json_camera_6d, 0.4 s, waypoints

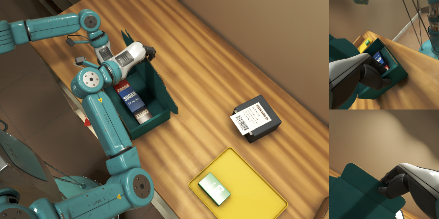R -56 -154 958, 37 -6 93, 70 -64 -32, 0, tips 16 39 123, 23 52 126, 4 51 125. L -193 -120 1190, 1 42 91, -58 -74 35, 4, tips 15 -35 125, 23 -53 126, 4 -55 125. Base. Camera 1858, -2 -43 -90
{"right": {"position": [-0.056, -0.154, 0.958], "rotation": [-0.616, -0.762, 0.200, 0.695, -0.645, -0.318], "gripper": 0.000, "thumb": [0.016, 0.039, 0.123], "index": [0.023, 0.052, 0.126], "middle": [0.004, 0.051, 0.125]}, "left": {"position": [-0.193, -0.120, 1.190], "rotation": [-0.817, 0.527, -0.233, -0.577, -0.736, 0.354], "gripper": 0.004, "thumb": [0.015, -0.035, 0.125], "index": [0.023, -0.053, 0.126], "middle": [0.004, -0.055, 0.125]}, "base": [0.000, 0.000, 0.000]}

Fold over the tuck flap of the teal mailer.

{"right": {"position": [-0.062, -0.137, 0.982], "rotation": [-0.647, -0.728, 0.227, 0.537, -0.646, -0.543], "gripper": 0.000, "thumb": [0.017, 0.056, 0.117], "index": [0.020, 0.037, 0.119], "middle": [0.004, 0.045, 0.121]}, "left": {"position": [-0.193, -0.120, 1.189], "rotation": [-0.817, 0.528, -0.234, -0.577, -0.736, 0.354], "gripper": 0.000, "thumb": [0.017, -0.056, 0.117], "index": [0.020, -0.039, 0.120], "middle": [0.004, -0.050, 0.123]}, "base": [0.000, 0.000, 0.000]}
